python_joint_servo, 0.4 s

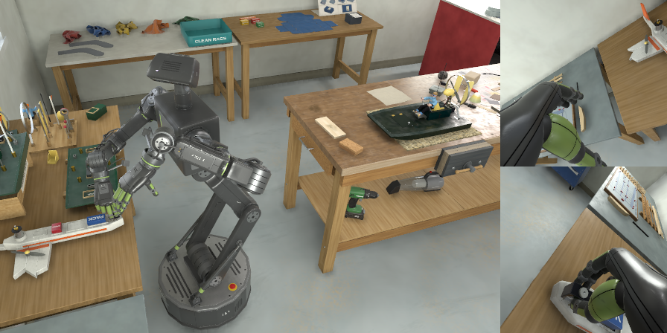R joints 46 18 -57 109 58 -78 -9, 387 54 71, 0 0 -100, 20 98 0, 18, tips 15 28 125, 24 60 126, 6 61 126, -10 40 66, -21 39 59. L joints 31 105 8 119 104 -84 30, 342 382 387, 0 0 -100, -100 0 0, 96, tips 15 12 123, 21 -106 124, 4 -106 125, -13 -107 122, -28 -104 102. Torso joints 462. Base. Camera 504 1325 1231, -40 -67 -62, -86 51 1
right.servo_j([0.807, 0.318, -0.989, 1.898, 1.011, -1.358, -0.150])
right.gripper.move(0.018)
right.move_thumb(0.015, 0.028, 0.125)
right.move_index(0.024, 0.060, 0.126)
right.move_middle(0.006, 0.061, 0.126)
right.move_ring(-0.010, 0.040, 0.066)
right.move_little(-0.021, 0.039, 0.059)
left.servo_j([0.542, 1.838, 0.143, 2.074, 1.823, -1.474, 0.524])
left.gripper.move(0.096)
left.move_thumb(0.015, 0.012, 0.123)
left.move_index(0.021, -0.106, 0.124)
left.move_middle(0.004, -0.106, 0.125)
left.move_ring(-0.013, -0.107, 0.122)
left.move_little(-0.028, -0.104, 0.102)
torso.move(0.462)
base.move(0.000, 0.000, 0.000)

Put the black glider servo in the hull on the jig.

right.gripper.move(0.000)
right.move_thumb(0.018, 0.052, 0.117)
right.move_index(0.022, 0.048, 0.122)
right.move_middle(0.005, 0.052, 0.121)
right.move_ring(-0.010, 0.040, 0.062)
right.move_little(-0.020, 0.039, 0.056)
